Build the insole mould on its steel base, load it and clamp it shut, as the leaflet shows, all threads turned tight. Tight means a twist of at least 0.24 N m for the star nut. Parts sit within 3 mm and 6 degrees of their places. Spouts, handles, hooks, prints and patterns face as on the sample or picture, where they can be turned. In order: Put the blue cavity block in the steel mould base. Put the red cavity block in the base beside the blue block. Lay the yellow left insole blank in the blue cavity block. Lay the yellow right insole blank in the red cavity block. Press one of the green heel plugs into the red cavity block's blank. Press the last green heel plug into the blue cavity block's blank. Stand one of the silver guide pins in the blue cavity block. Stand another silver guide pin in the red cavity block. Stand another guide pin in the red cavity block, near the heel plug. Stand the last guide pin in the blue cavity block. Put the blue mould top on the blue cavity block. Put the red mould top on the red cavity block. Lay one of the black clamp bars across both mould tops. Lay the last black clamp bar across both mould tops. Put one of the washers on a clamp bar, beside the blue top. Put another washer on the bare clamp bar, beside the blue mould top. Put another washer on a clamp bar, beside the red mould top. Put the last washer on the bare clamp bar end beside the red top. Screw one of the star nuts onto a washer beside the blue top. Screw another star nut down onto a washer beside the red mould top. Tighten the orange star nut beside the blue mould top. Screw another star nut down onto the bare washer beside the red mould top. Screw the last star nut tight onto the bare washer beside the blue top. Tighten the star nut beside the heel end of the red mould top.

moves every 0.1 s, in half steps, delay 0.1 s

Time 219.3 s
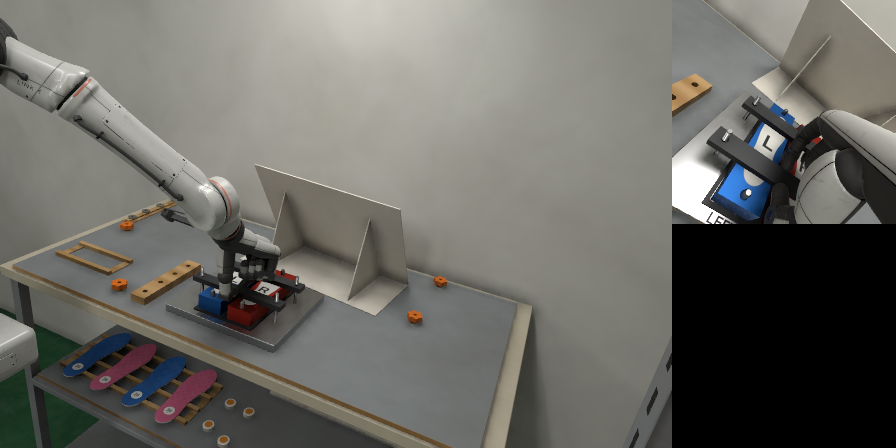C523 R466653495502600498543501590008t526546654i527587656m509564589r485561579l469560572e373530445

Rt501499500i501501500
Rt501498500i501502500
Rt500498500i500502500
Rt500497500i500503500
Rt500497500i500503500
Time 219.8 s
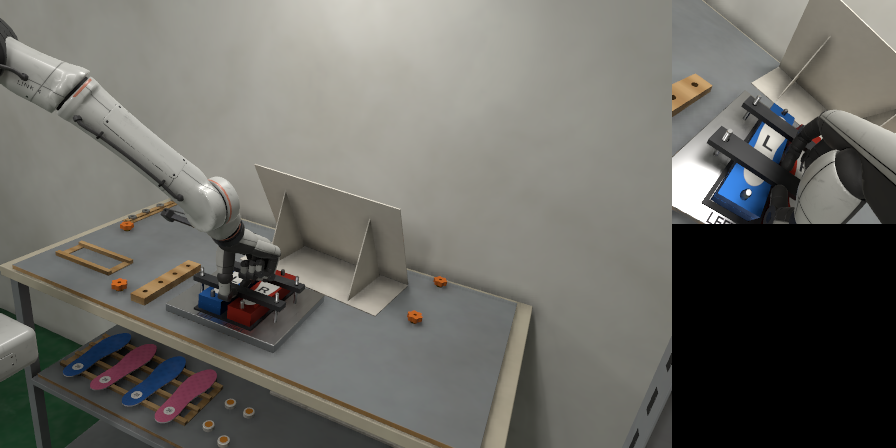C523 R466653495502600498543501590013t527544655i528590657m509564589r485561579l469560572e373530445

R498498500m500499503r500499502l500499502
Rt499499500i498500500m500499508r501499502l501496504
Rt498500500i497500500m500497511r501497508l501495506
Rt498500500m500498510r501498505l500499505
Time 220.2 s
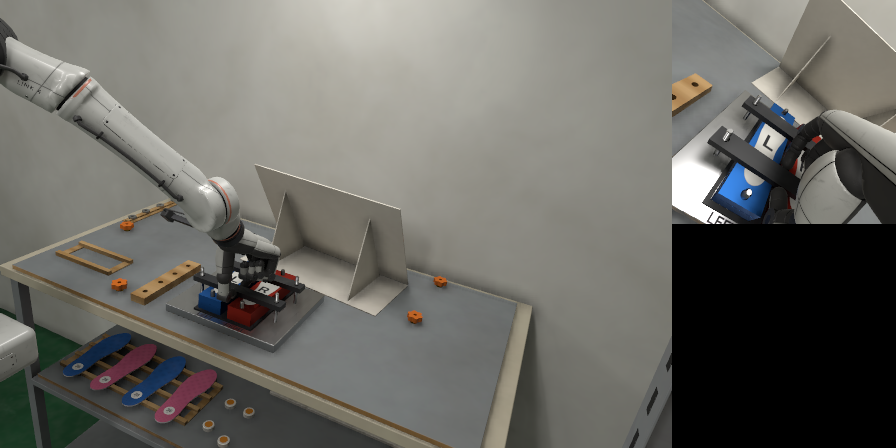C523 R466653495502600498543501590016t526541655i527593657m509563594r486560582l469557575e373530445

Rm500500508r501496506l500500504
Rm500501505r500497505l501500502
Rl501500502
R498486500r499500503l501500502
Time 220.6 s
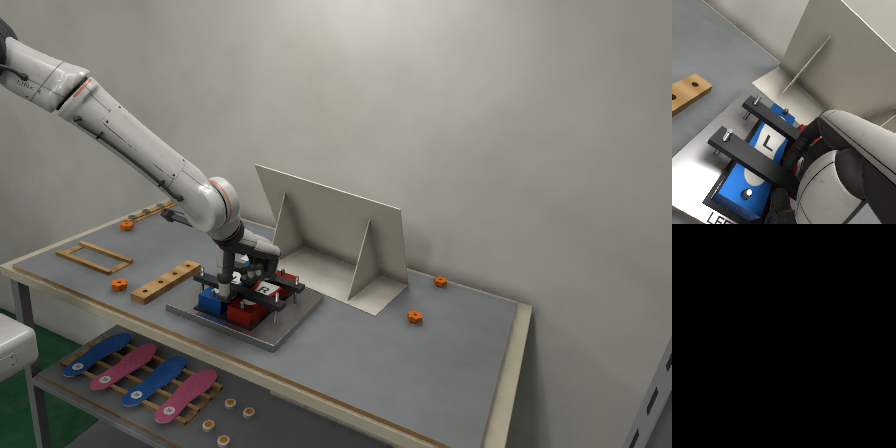C523 R466653495502600498543501590015t525541655i525593657m509562604r487555590l469556580e373530445

R498472500m500500501l500500502
R489454512500502500500r500501502l500500502
R473442529r500501502l500500503
R453444551500504500500
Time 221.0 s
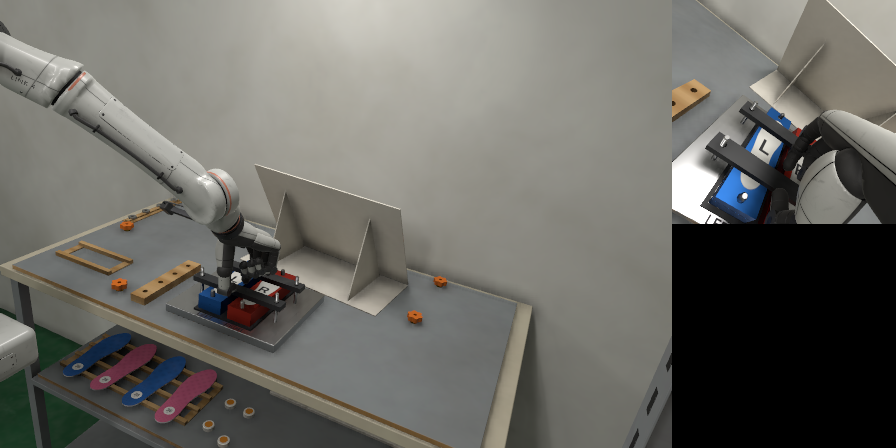C523 R464646497502600498544501590015t525541655i525593657m509562605r486556592l469556582e366528445

R439462566500506500500r500501501
R431476576502508500500
R428486580502510500500
R428492580502510500500
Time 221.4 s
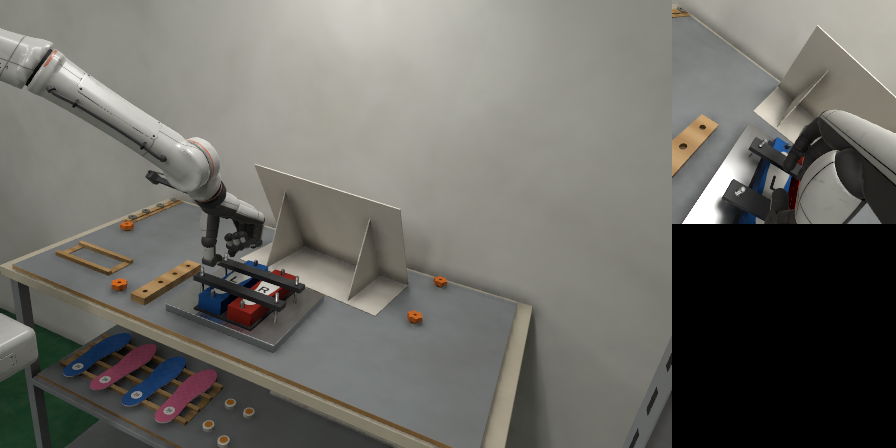C523 R450639514502600498550501587015t525541655i525593657m509562605r486557594l469556584e355525445

R426496579502510500500
R428498578502510500500
R428498578502510500500
R430498578502510500500
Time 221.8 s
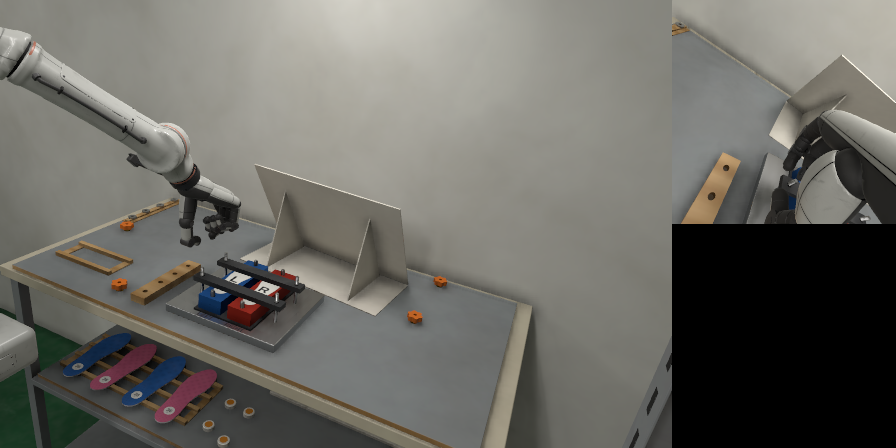C523 R436638529502600498555501583015t525541655i525593657m509562605r486557594l469556584e349524446

R431498576501510502500
R434498573501510502500
R434498573504510501500
R432498572504510501500
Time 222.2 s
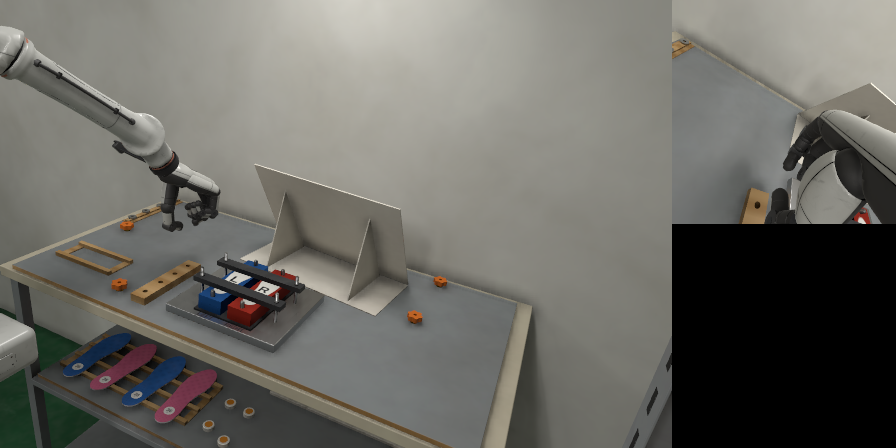C523 R422638546501600498561501579015t525541655i525593657m509562605r486557594l469556584e348524448

R428498578502510500500
R428498580502510500500
R428500578502510500500
R428500578502510500500
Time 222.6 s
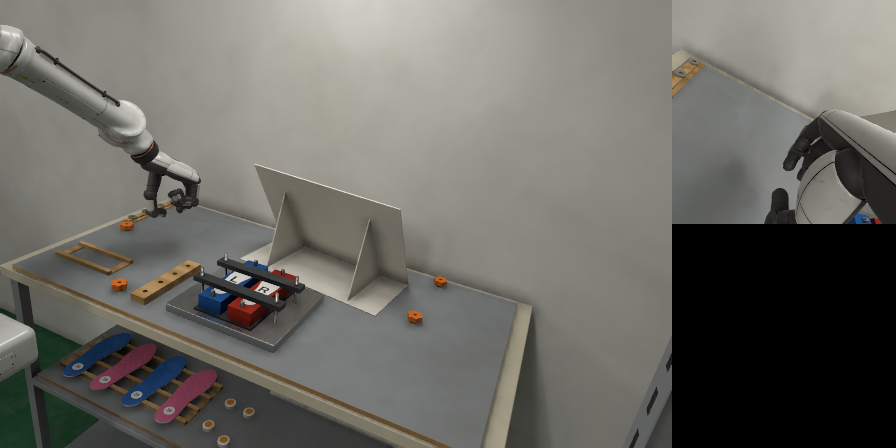C523 R407638563502600499567500574015t525541655i525593657m509562605r486557594l469556584e347525456

R428500578501510502500
R428500578501510502500
R431500576502510500500
R428502578502510500500
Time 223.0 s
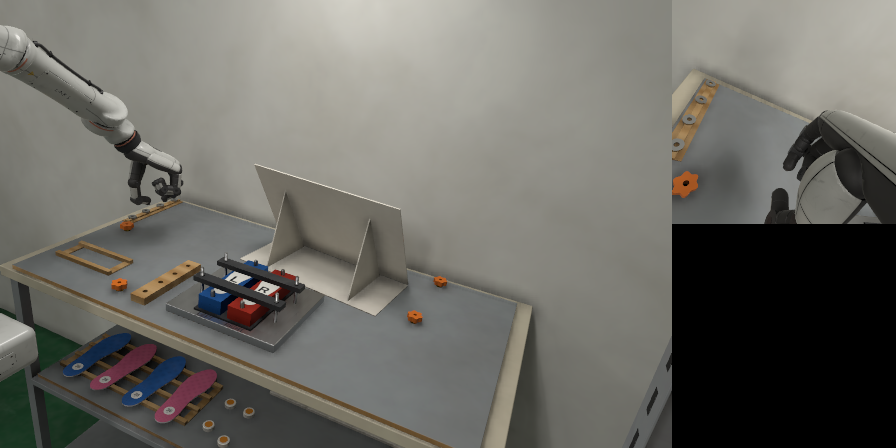C523 R392638581501600499573500568015t525541655i525593657m509562605r486557594l469556584e346529468

R428508578502510500500
R431516574502510500500
R432530572502510500500
R442548562502508500500
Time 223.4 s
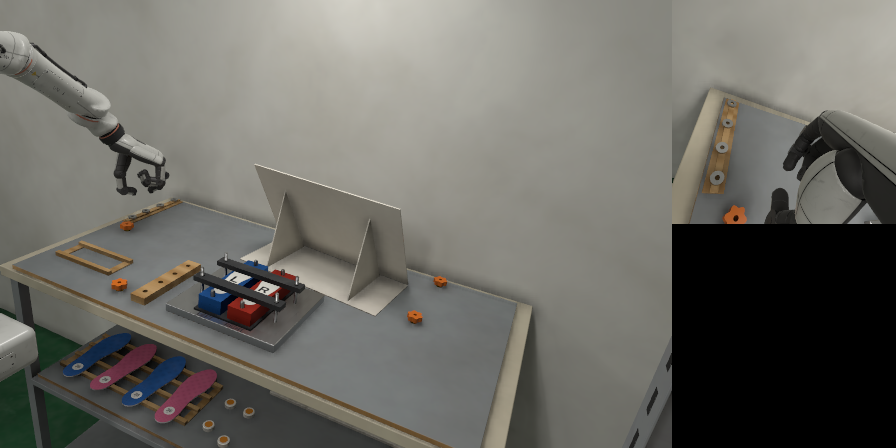C523 R376641598501600499578500562015t525541655i525593657m509562605r486557594l469556584e342535483

R453570551502506500500
R467578533502504500500
R484572515
R498550501
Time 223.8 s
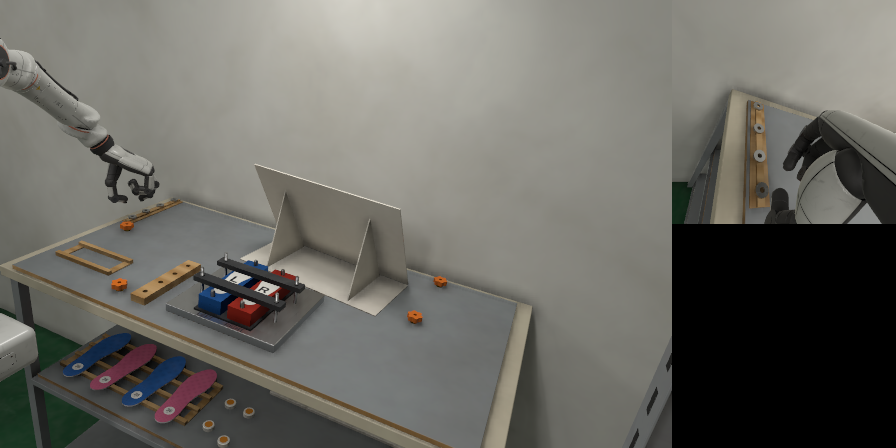C523 R367656609501600499581500558015t525541655i525593657m509562605r486557594l469556584e340544495

R503522497504500501500
hold
hold
hold
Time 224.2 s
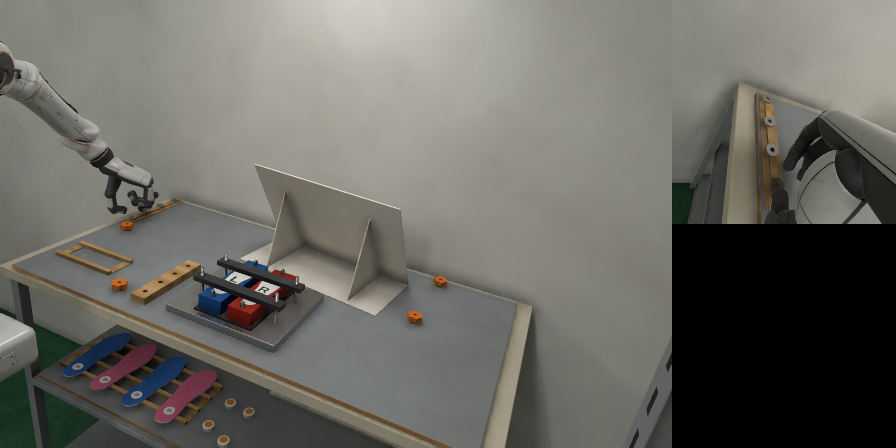C523 R367661609501600500581499558015t525541655i525593657m509562605r486557594l469556584e340545496

hold
hold
R503498495
R505498495
hold
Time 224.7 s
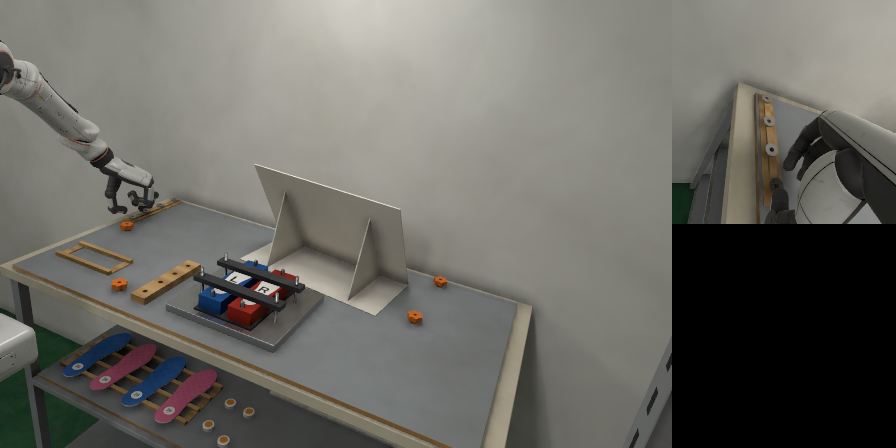C523 R368661609501600500581499558015t525541655i525593657m509562605r486557594l469556584e340545496

hold
Ri500499500
Rt500502499i500498499
R501500496t500506498i500494498m500500497r500501497l501500498
R501502496t500502499i500498499m500500499r499500500l501500500
R499502496t500505498i500494498m500500497r500500497l501500498
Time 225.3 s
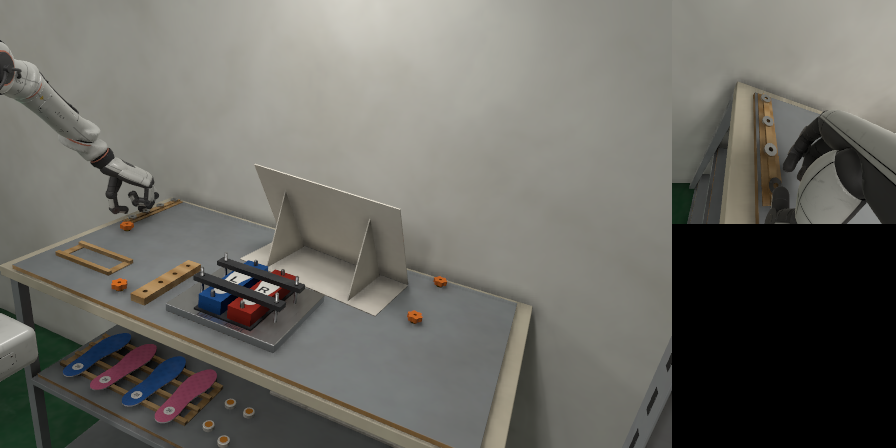C523 R368662608501600500581499558009t525545653i525589655m509562603r486557592l470556583e340545496

R499504498t500498501i500502501m500500502r500500502l500499501
R500506498
R500508498
R501508496l500500501
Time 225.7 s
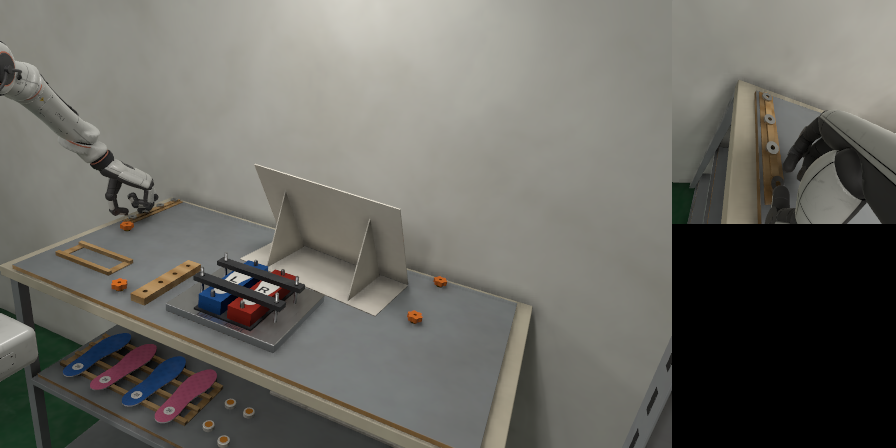C523 R368664608501600500581499558012t525543654i525591656m509561605r486557594l470555584e340546497

R501508496
R502506499
R502504499
hold
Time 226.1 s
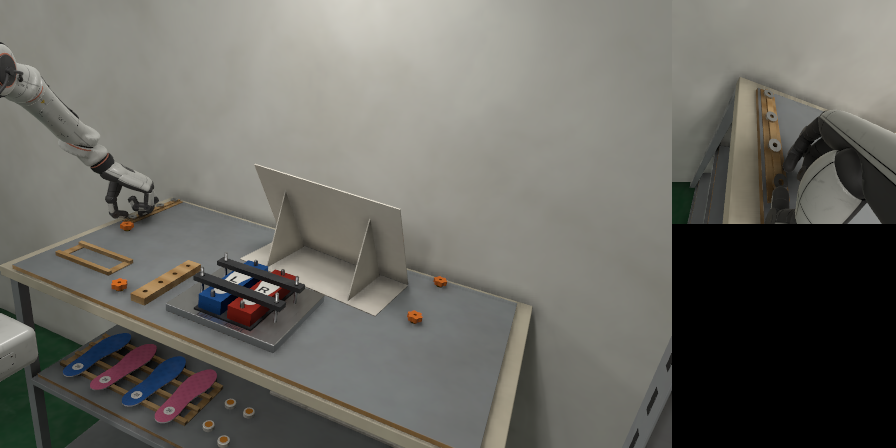C523 R368665608501600500581499558012t525543654i525591656m509561605r486557594l470555585e340546497

hold
Rt500501500
Rt500505500i500494500
Ri501490500
Ri500495500
Rt500502500i501495500
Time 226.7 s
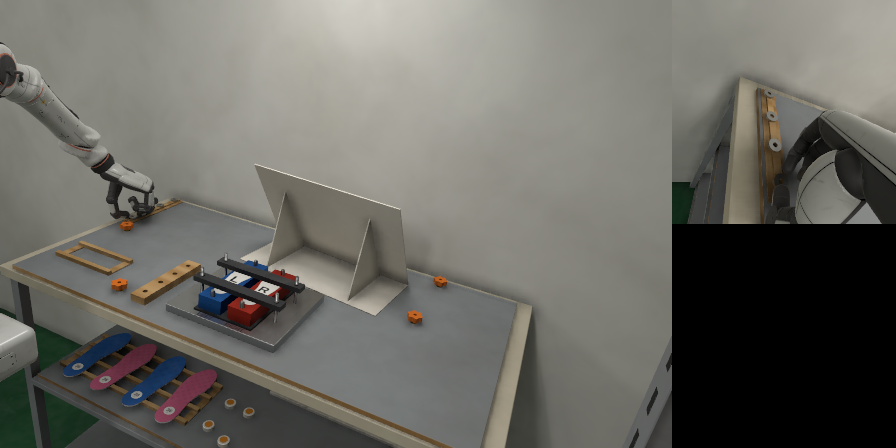C523 R368665608501600500581499558005t525547655i525584657m509561605r486557594l470555585e340546497

Rt500499499i500499499r500500499
Rt500501499i500496498m500500497r500500497l501501497
Rt500503498i500495497m500499495r500500496l501501496
Ri501496498r500500496
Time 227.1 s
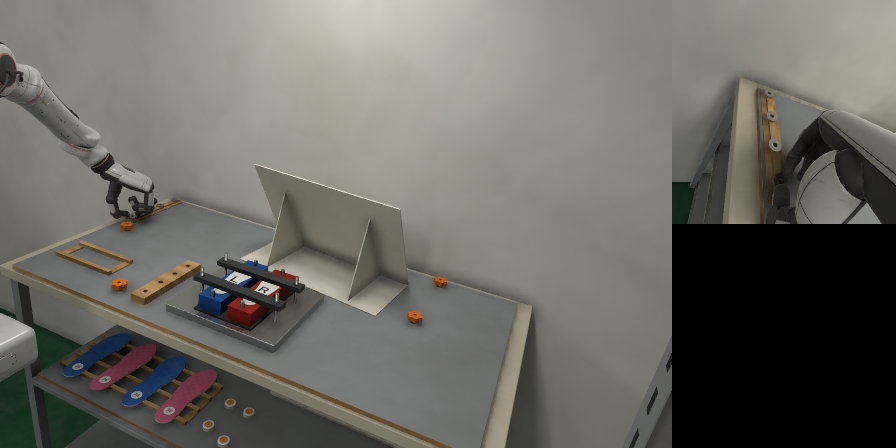C523 R368665608501600500581499558005t525546654i525583656m509561601r486557591l470556582e340546497

Rt501506498i501495498m500500495r500500496l501501496
Rt500504499i500496499m500500495r500500496
Rt500502499i500498499r500500496l500501497
Rm500501497r499501497l500501497
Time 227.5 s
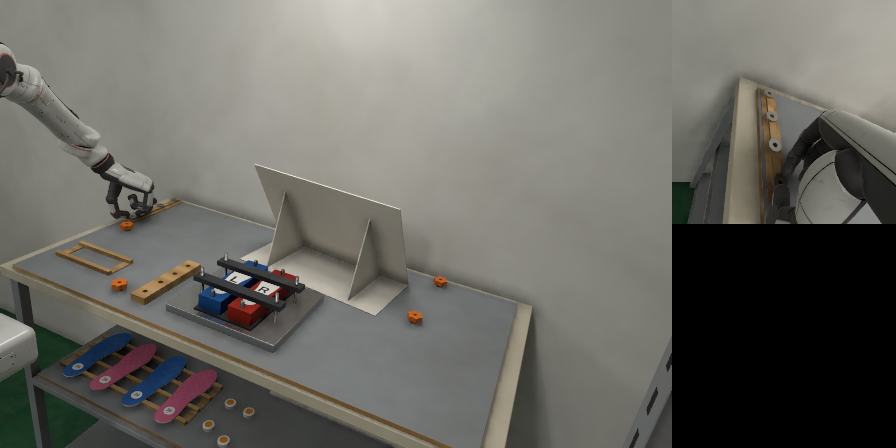C523 R368665608501600500581499558005t525546654i525583657m509561596r486557587l470557578e340546497

Rl500500498
R504486493m500501500
R510464482500498500500
R526452461
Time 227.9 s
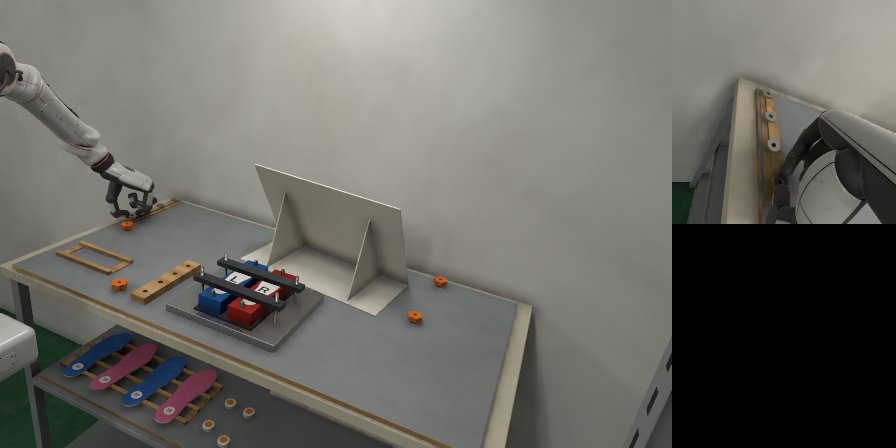C523 R369662607501600500581499559006t525546654i525583656m509562595r486558585l469557576e340544495

R544454436500496502500m500500501l501500501
R556466421500494502500t500503499i500497499
R561474414500494500500m500501500r500501500
R559480413498494500500t501504499i501496499m500501498r500501498l500500499
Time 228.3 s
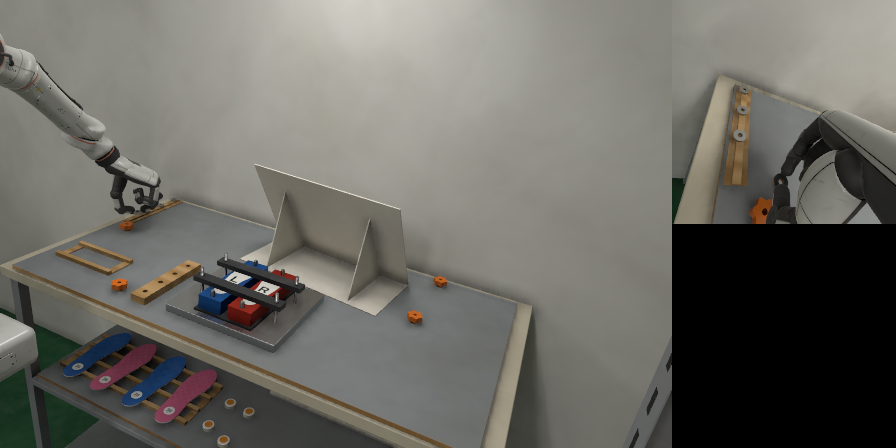C523 R379655591501600501579499562005t524546654i525583657m509562596r486558585l470557577e344534481

R559482413498494500500m500501497r500501497l500501498
R563484416498492500500t501505498i501495498m500500496r500501497l500501497
R565484417498492500500m500501496r500501497l500501497
R568484419500494500500r500501497
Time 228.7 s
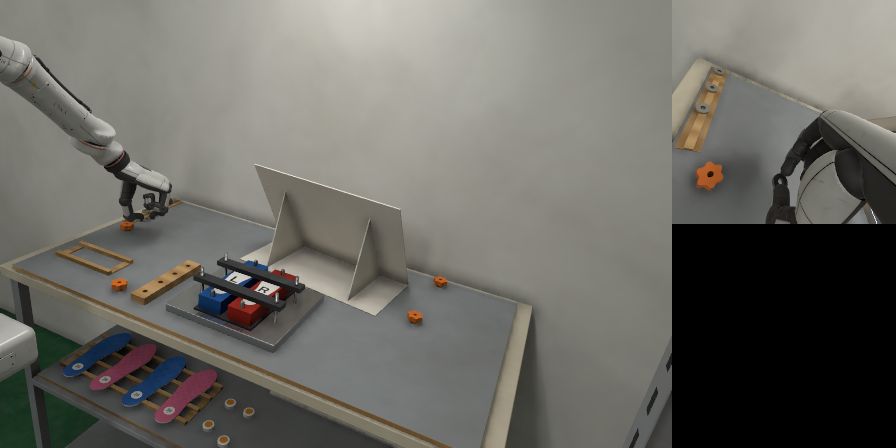C523 R394651571501600500574499567006t525546654i526583657m509564591r486560581l469559574e347528466

R570484422500494500500t500506498i501494497m500501498r499502498
R573486425498494500500
R577484428498494500500
R577484434498494500500
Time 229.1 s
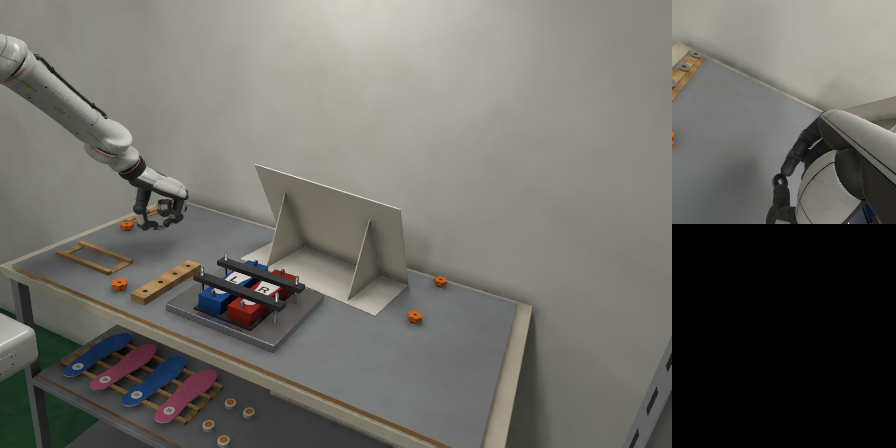C523 R408648556501600500571499570006t525546655i526583657m509564589r485561580l469559573e348525455

R573486443500494498500
R572488447500494498500
R571486453498496500500
R570486455498496500500
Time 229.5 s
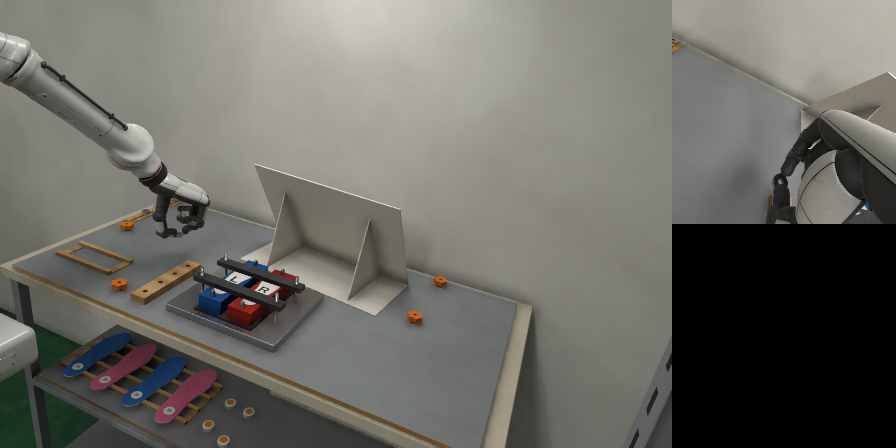C523 R425645544500600501568499573006t525546655i526583657m509564589r485561580l469559573e350525451

R570488455499494498500
R573488453499494498500
R575486452500494500500
R580488449500494498500
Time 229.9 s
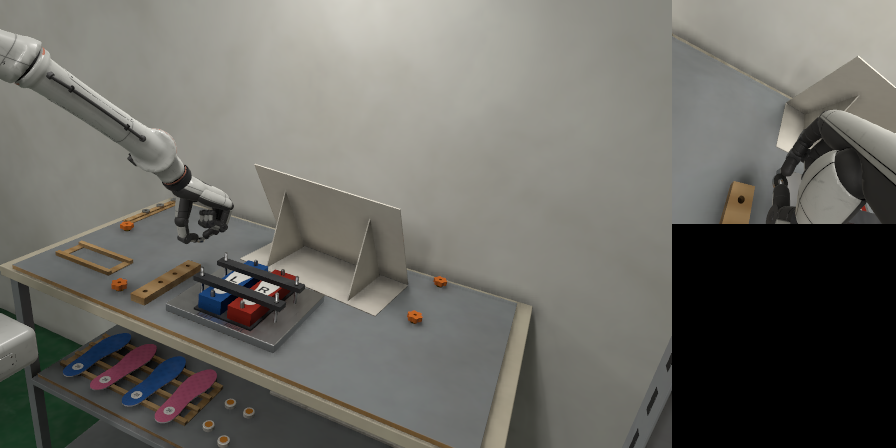C523 R441643534500600501565499576006t525546655i526583657m509564589r485561580l469559573e354525450

R580490449499496498500
R565498460499498498500
R541504475
R517504488
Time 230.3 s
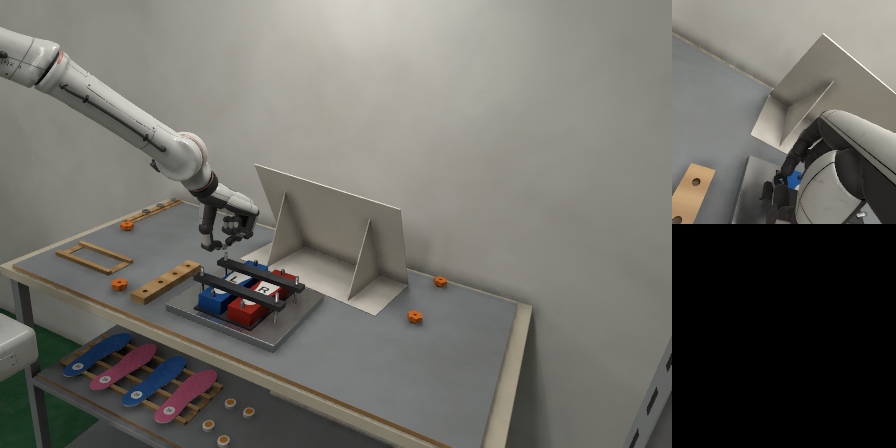C523 R453643527501600501563499577006t525546655i526583657m509564589r485561580l469559573e360526450

Ri501494498r500500499l501501499
R498498500t501505498i501495498
Rt501504499i501497499m500499501r500500501l501500500
Rt500503499m500499503r500499503l501499503
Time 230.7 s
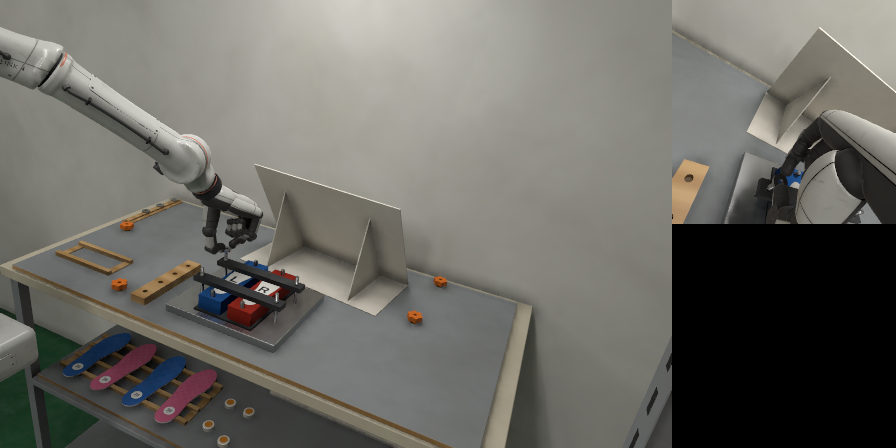C523 R453643526502600500564499577006t525546655i526583657m509564590r485561580l469560572e360526450

Rt500503499m500499504r500499504l501498504
R496498499i500497498m500499504r500499503
R496500501m500499503r500499502l501499502
hold
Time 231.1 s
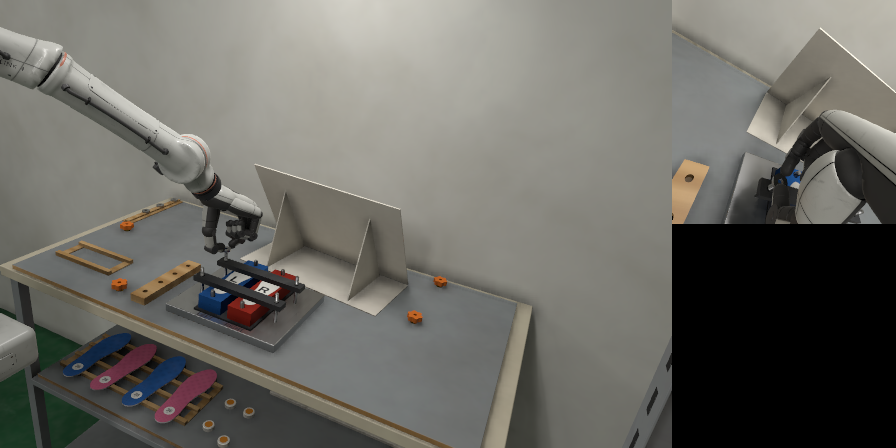C523 R453643526502600500563499577005t525546655i526583657m509562595r486559584l469557576e360526450

hold
R499498498
hold
R499500498500498502500
R500504498501498504500
R500506498
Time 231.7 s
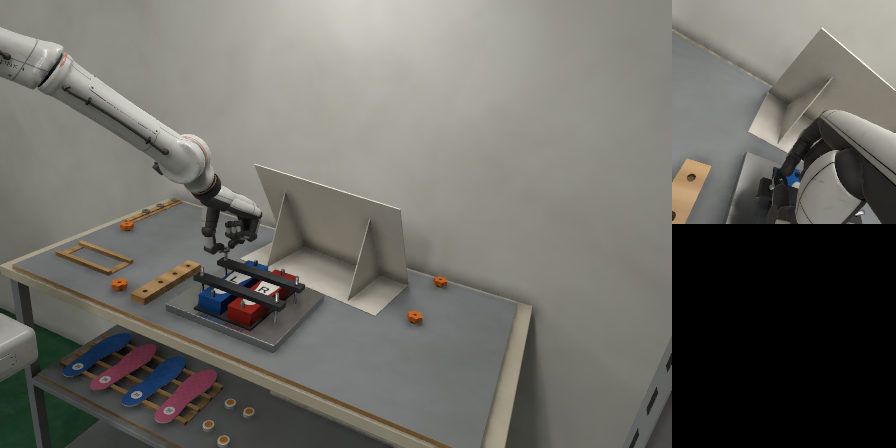C523 R453643526500600500563500578005t525546655i525583657m509562595r486559585l469557577e361527451

R500506500
R498506500
R498508500
R500508498
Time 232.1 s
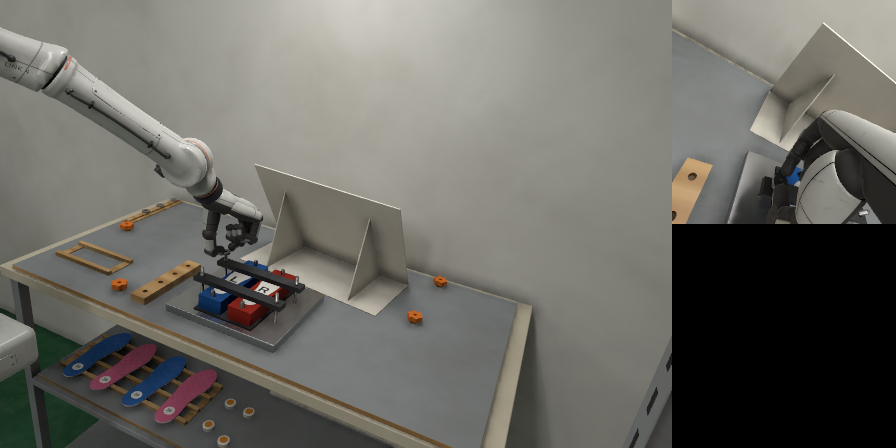C523 R453645526500600501563500578005t525546655i525583657m509562595r486559585l469557577e362527451

R500508498
R499508498
R498510500
R498508500
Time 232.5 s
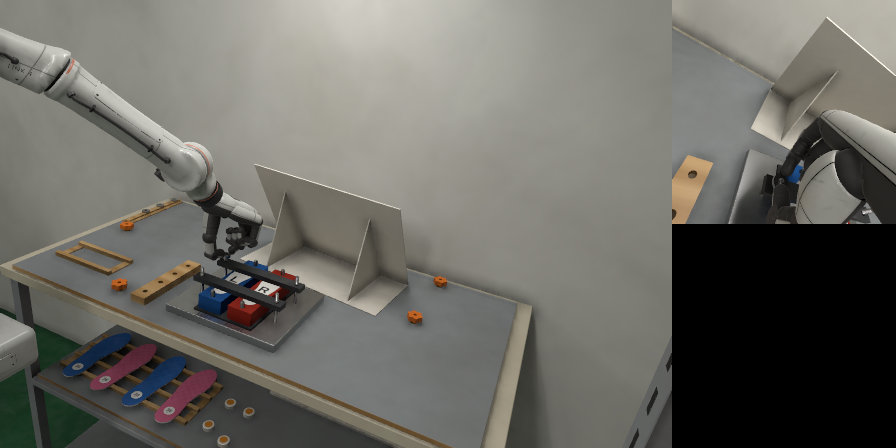C523 R453648526500600501563500578005t525546655i525583657m509562595r486559585l469557577e363527452

R498508500
R499508498
R499508498
R500504498
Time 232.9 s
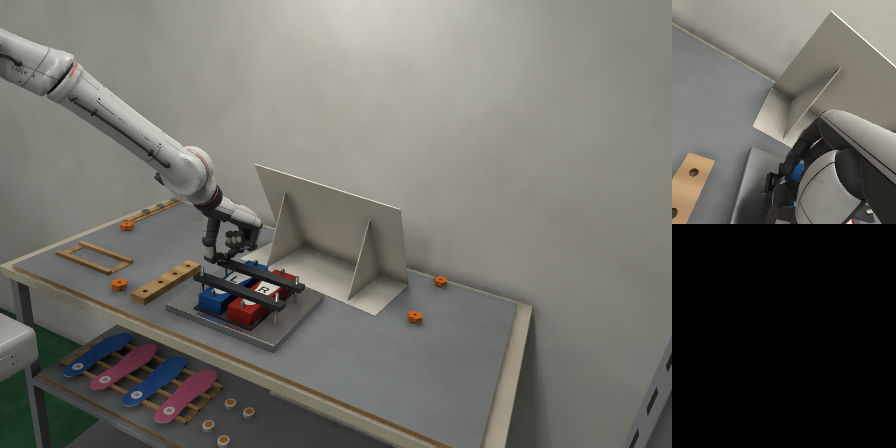C523 R453650526500600501563500578005t525546655i525583657m509562595r486559585l469557577e364528453

hold
R498498500
hold
hold
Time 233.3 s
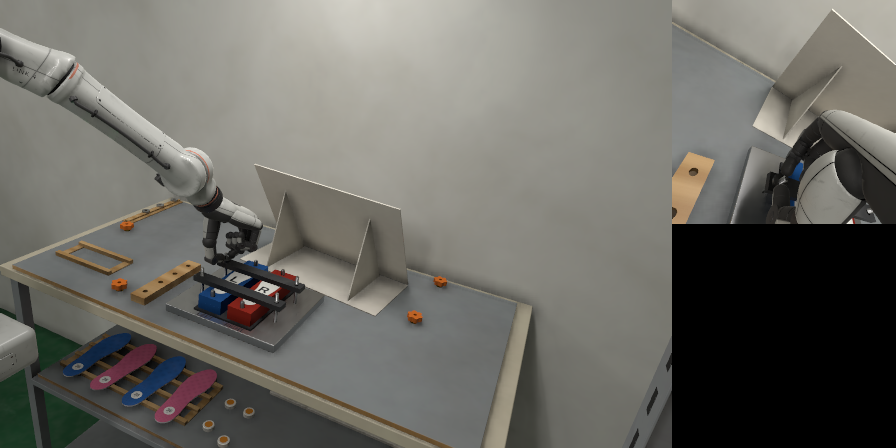C523 R453650526500600501563500578005t525546655i526583657m509562595r486559585l469557577e364528453

hold
hold
hold
Rt500502499i500498499m500500501r500500501
Rt500501500i500499500m500500501r500500501
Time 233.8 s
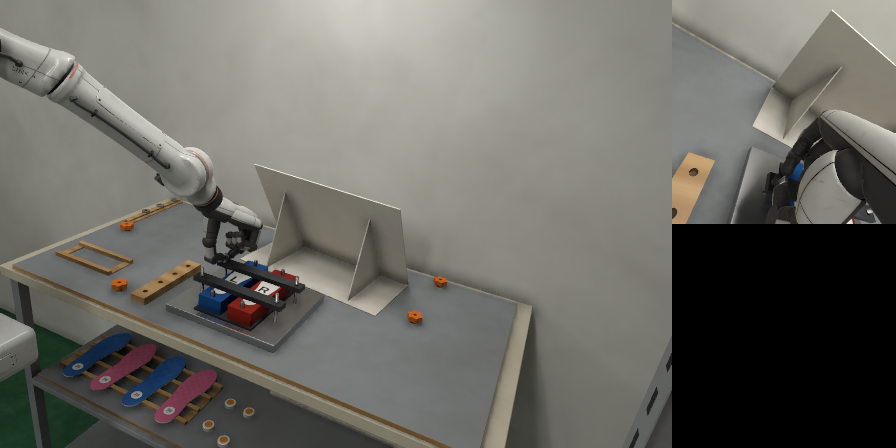C523 R453650526500600501563500578005t525546655i525583657m509562595r486559585l469557577e364528453

Rt500499500i500501500m500500499r500500499
Rt500498500i500502500m500500499r500500499
Rt500497500i500503500
Rt500495500i499507500m500500503r500500503l500499502
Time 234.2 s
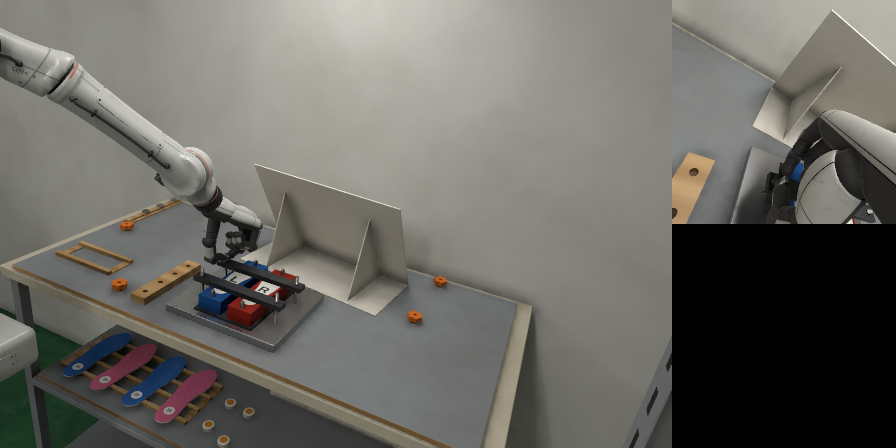C523 R453650526500600501563500578007t524545655i525584657m509562595r486559584l469557577e364528453

R500498498t500498500m500500507l501498504
Rm500500508l501498504
Rm499500507r500500503l501499504
Rm499500503r500500503
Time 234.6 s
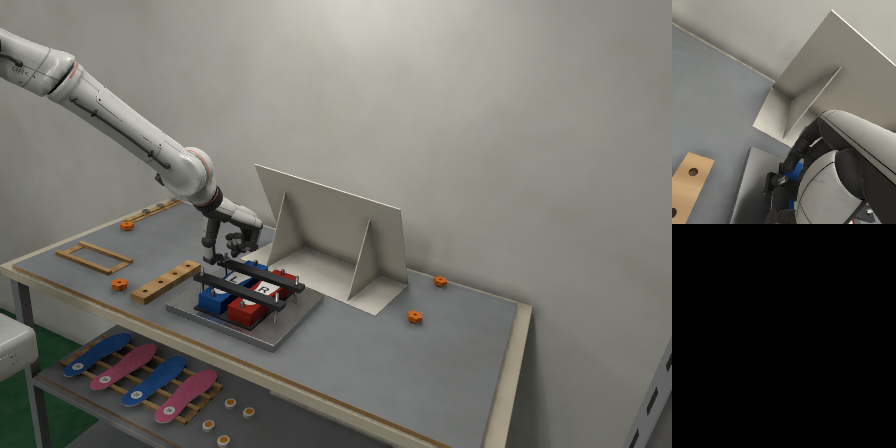C523 R453650526500600501563500578013t524542655i524591657m509562603r486559588l470555581e364528453

Rm500500502r500500503l500500502
Rr500500503l500500502
Rr500499502l500501502
Rr500499502
R496496501
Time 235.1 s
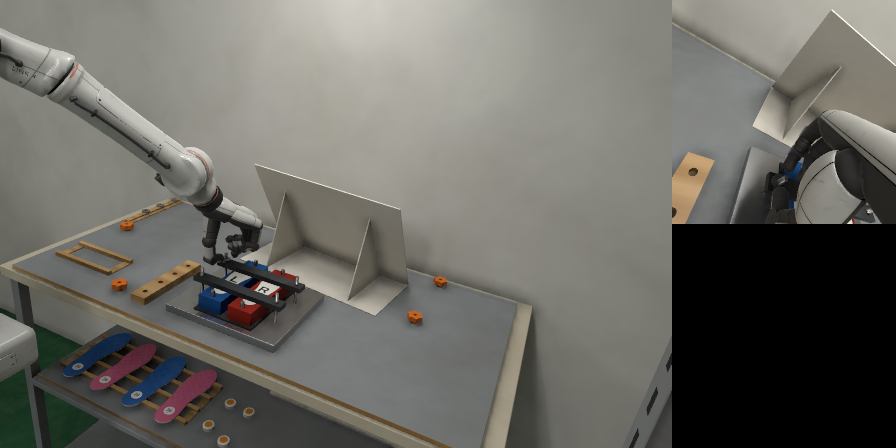C523 R453650526500600501563500578013t524543655i524591657m509561605r486558592l469555584e364528453

R490488508r500499501
R481482520
R460488546
R441498566500502500500
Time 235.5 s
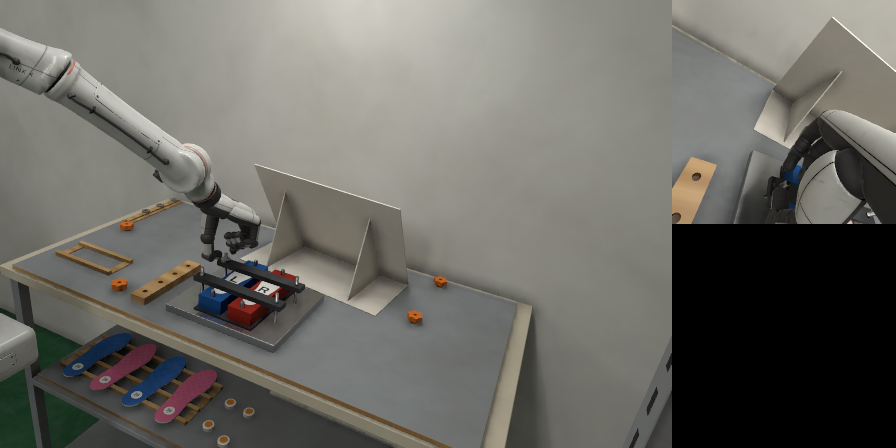C523 R449647531500600501563499578013t524543655i524591657m509561605r486557594l469556585e361527453

R434504573500506500500
R436502571500506500500
R436502571502506500500
R438502570502506500500
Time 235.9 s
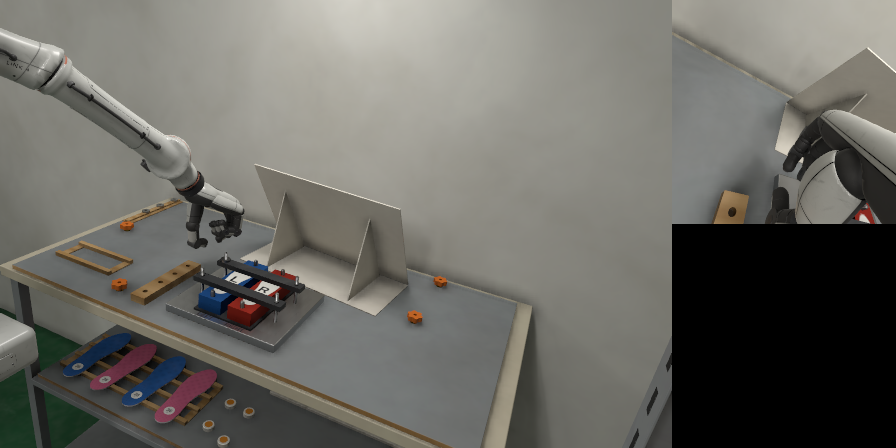C523 R436648547500600500566500575013t524543655i524591657m509561605r486557594l469556585e358527457

R439502568500506500500
R436502569500506500500
R434502571502506500500
R431504576502508500500
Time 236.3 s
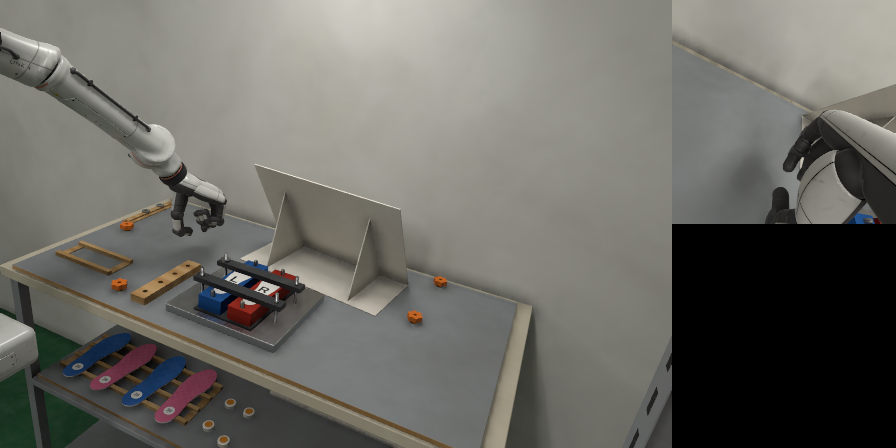C523 R424649561500600500569500572013t524543655i524591657m509561605r486557594l469556585e356528463

R428504580502508500500
R425504583502508500500
R427504582500508500500
R427504583500506500500
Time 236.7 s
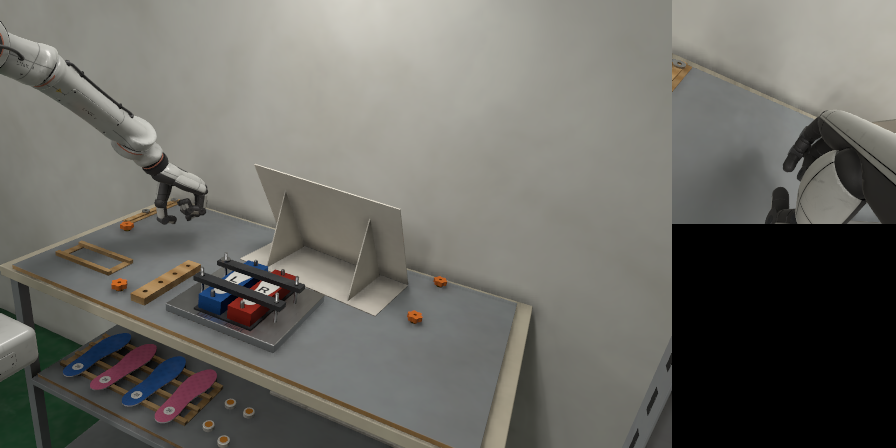C523 R409650579500600500574500568013t524543655i524591657m509561605r486557594l469556585e353532474

R427502582502506500500
R427502582502508500500
R427504582500506500500
R427506582500506500500
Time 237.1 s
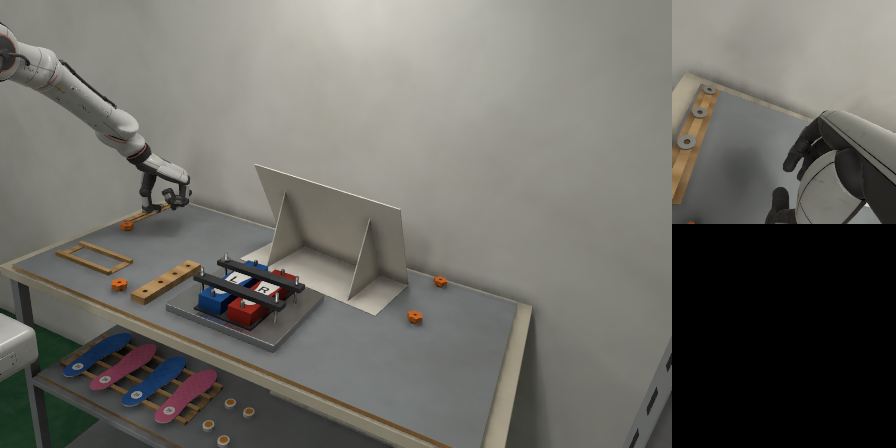C523 R391651600500600499578500563013t524543655i524591657m509561605r486557594l469556585e349538486

R428510580502506500500
R428516580502506499500
R436524573502506499500
R453536553
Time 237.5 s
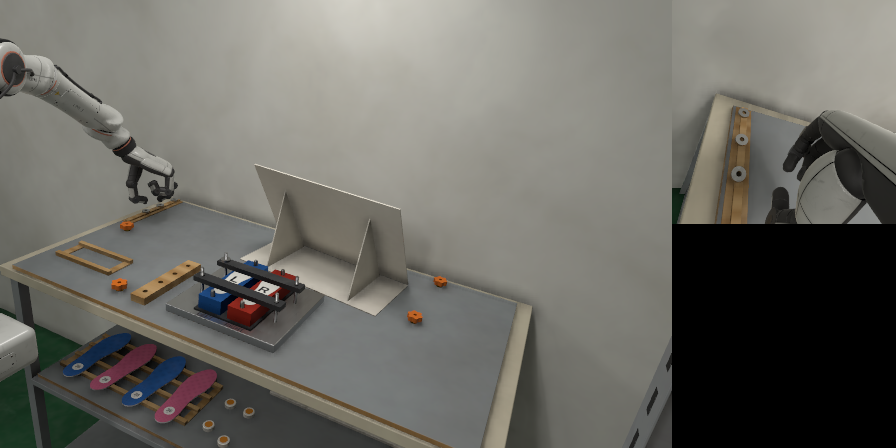C523 R378654616501600499580500559013t524543655i524591657m509561605r486557594l469556585e343549500

R475542527
R494526507
hold
R503498497
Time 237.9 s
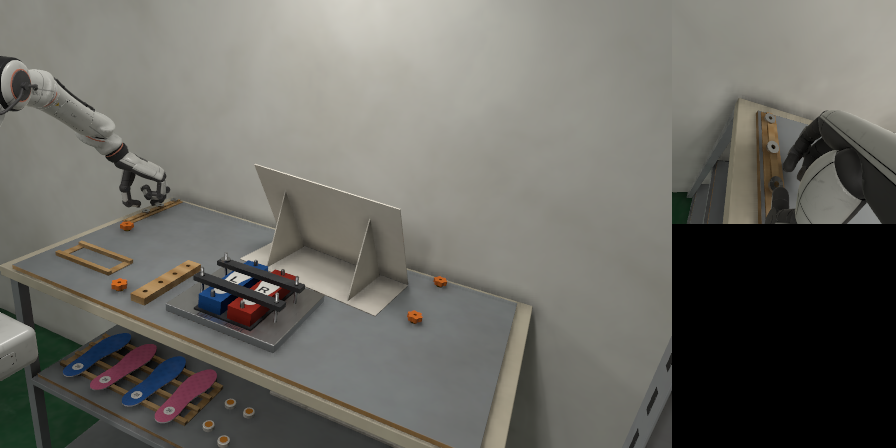C523 R373661622501600500581499559013t524543655i524591657m509561605r486557594l469556585e342554505

hold
hold
hold
R503496497
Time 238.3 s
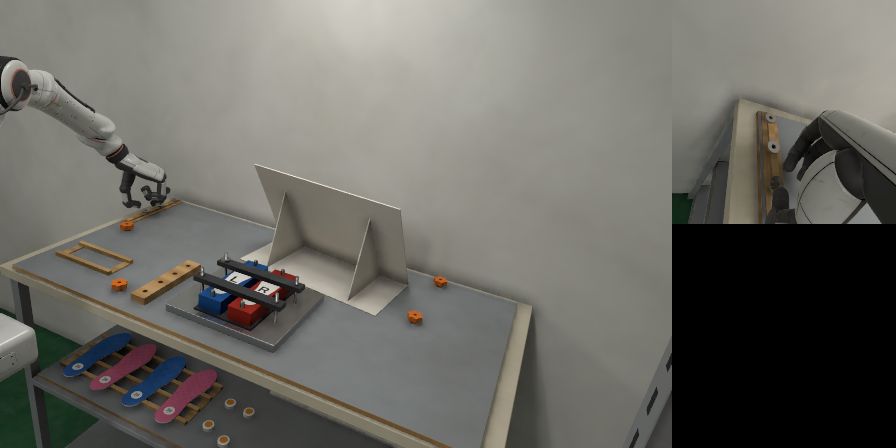C523 R373661622501600500581499559013t524543655i524591657m509561605r486557594l469556585e342554504

R503494497
R503496497
hold
hold
hold
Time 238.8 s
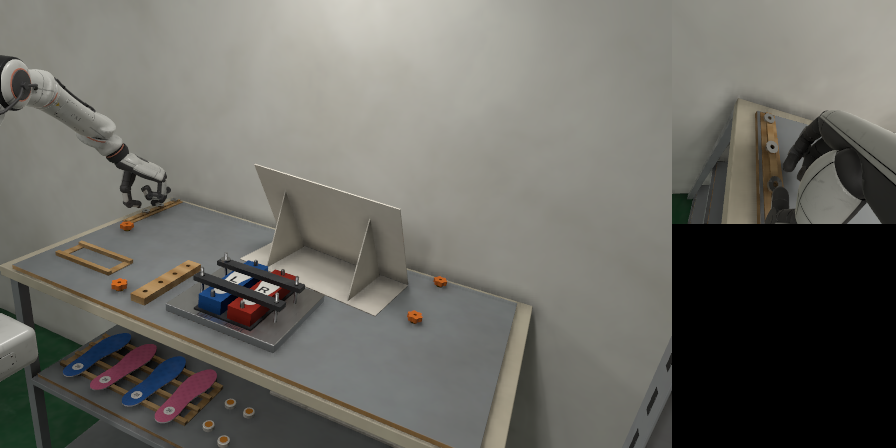C523 R373661622501600500581499559013t524543655i524591657m509561605r486557594l469556585e342553504

R500500498
R502504499500500502500
R502506499
R502506499
R500506498
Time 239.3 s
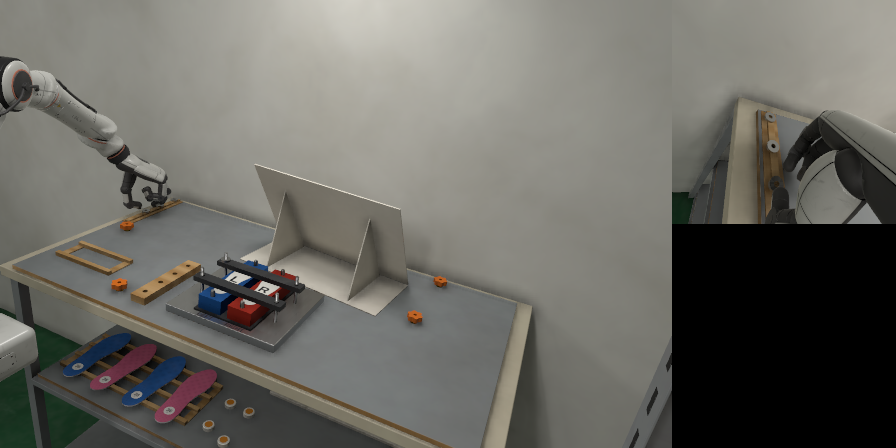C523 R373662622500600500581500559013t524543655i524591657m509561605r486557594l469556585e343554505

R500508498
R500508498
R501508496
R501506496
